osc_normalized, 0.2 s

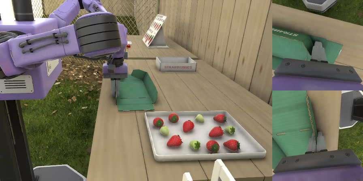R 373 -40 14, 0 0 -100, -100 0 0, 5. L 397 174 25, 0 -17 -99, 1 99 -17, 0. Camera 341 -865 364, 13 92 -38, 99 -13 3

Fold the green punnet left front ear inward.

[0.000, 0.000, 0.000, 0.000, 0.000, 0.000, 1.00, 0.042, -0.167, 0.000, 0.000, 0.000, 0.000, 1.00]
